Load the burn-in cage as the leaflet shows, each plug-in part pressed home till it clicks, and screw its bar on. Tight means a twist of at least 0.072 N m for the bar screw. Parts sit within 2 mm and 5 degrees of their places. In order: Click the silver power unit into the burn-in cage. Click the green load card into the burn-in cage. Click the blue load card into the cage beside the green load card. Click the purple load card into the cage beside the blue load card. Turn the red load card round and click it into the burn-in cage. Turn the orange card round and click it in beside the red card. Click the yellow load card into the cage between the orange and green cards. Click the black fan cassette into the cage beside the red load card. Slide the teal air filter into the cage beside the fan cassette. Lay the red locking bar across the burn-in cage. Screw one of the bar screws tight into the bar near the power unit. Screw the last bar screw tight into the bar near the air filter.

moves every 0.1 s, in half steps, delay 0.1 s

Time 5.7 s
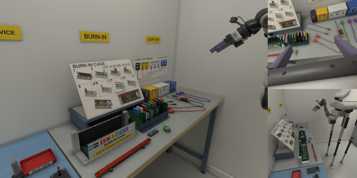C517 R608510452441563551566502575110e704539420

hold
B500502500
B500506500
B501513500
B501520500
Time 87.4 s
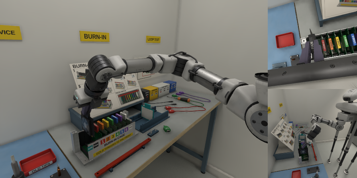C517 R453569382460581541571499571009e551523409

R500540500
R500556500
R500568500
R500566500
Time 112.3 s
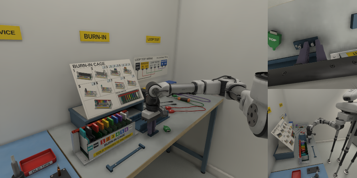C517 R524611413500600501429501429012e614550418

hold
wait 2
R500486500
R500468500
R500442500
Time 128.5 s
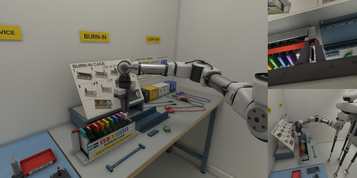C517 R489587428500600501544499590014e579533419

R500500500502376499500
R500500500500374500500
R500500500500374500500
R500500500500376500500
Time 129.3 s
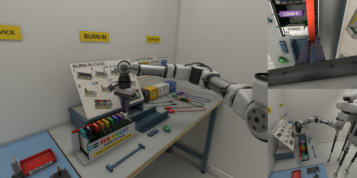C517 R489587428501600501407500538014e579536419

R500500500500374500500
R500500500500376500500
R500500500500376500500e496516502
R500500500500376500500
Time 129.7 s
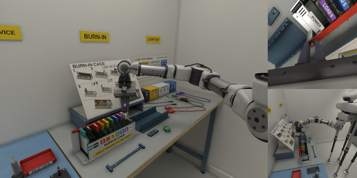C517 R489587428500600501411501453014e579538420

R500502500499374498500
R500502500500382500500
R500500500500424500500
R500500500500468500500
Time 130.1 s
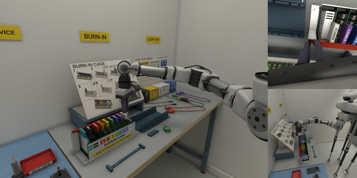C517 R489587428500600501469501405014e579539420

hold
R500500500
R500500500500502500486
hold
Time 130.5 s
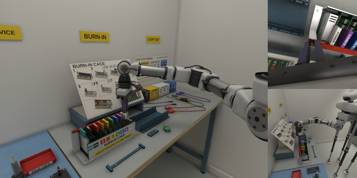C517 R489587428501600501470501405014e578539420

hold
hold
hold
hold
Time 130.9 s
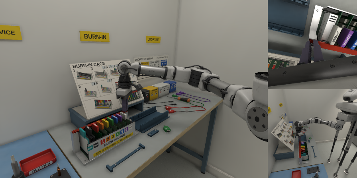C517 R489587428501600501470501405008e578539420

R500500500500508500500
R500500500500548500500
R500500500500592500500
R500500500500618500500
R500500500500624500500
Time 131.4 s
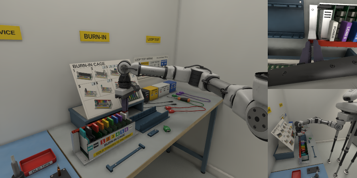C517 R489587428500600501426501433008e579538420

R500500500500626500500
R500500500500626500500
R500500500500624500500
R500500500500624500500e500500500
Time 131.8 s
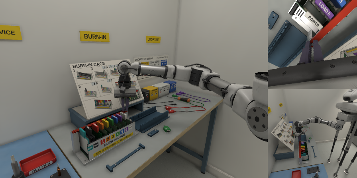C517 R489587428500600501400500503008e579536420

R500500500500626500500
R500500500500626500500
R500500500500624500500
R500500500500624500500
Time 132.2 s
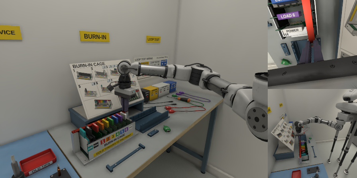C517 R489587429500600501438500579008e579536419

R500500500500626500500
R500500500500626500500
R500500500500626500500
R500500500500624500500e502496499
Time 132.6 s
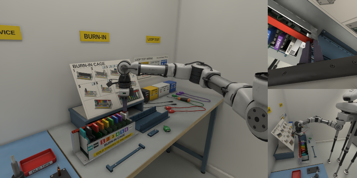C517 R489587429501600501532499595008e579533419

R500500500500624500500
R500500500500624500500
R500500500500626500500
R500500500500626500500
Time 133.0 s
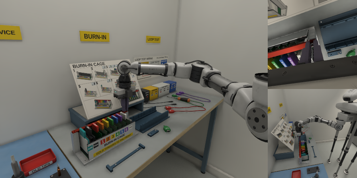C517 R489587429501600501593499537008e579532419

R500500500500626500500
R499500498500624500500
R499500498500624500500e499492498
R499500498500624500500
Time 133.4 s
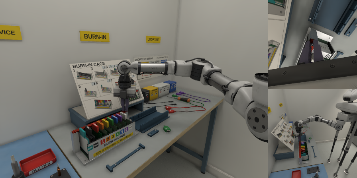C517 R489587429501600501593500462008e579529418

R499500498500626500500
R499500498500618500500
R499500498500576500500
R499500498500532500500
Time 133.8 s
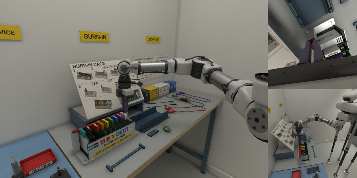C517 R489588429501600501531501405008e579526418

hold
hold
R499500498500498500510
R499498498500498500506
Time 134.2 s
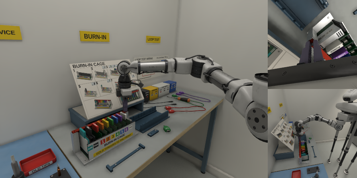C517 R489588429501600501528501404008e579526418

hold
R500498500
hold
hold
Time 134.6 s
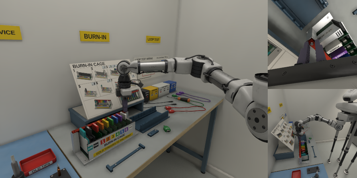C517 R489587428501600501529501404014e578526418

R500500500500492500500
R500500500500452500500
R500500500500406500500
R501502502500380500500
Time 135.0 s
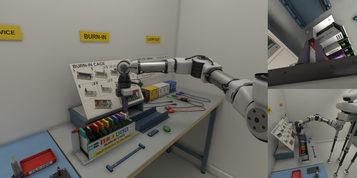C517 R489587428501600501566500425014e579527418

R500502500500376500500
R500500500500376500500
R500500500500374500500
R500500500500374500500
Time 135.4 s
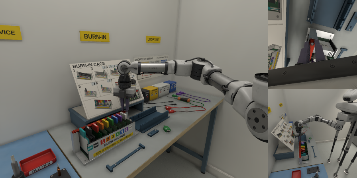C517 R489587428500600501600500491014e579530419

R501500502500374500500
R500500500500376500500
R500500500500376500500
R500500500500376500500e499518503
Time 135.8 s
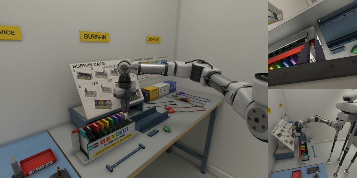C517 R489587428500600501571499571014e579532419

R500500500500374500500
R500500500500374500500
R500500500500374500500
R500500500500376500500
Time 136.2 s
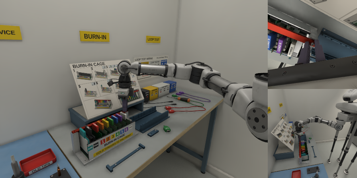C517 R489587428500600501491499600014e579535419

R500500500500376500500
R500500500502376499500
R500500500500374500500
R500500500500374500500
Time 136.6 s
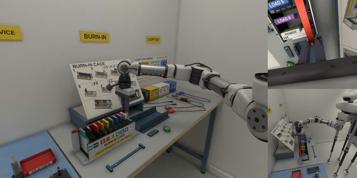C517 R489587428501600501418500557014e579536420

R500500500500374500500
R500500500500376500500
R500500500499376498500
R500502500499376498500
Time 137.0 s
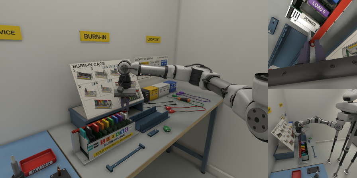C517 R489587428501600501404501474014e579537420

R500502500500374500500
R500500500500374500500
R500498500500382500500
R500500500500424500500
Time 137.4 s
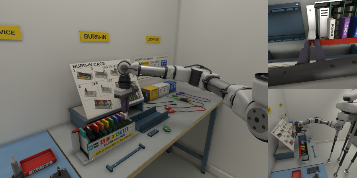C517 R489587428501600501457501410014e578538420

R500500500500468500500
hold
hold
R500500500500502500486
hold
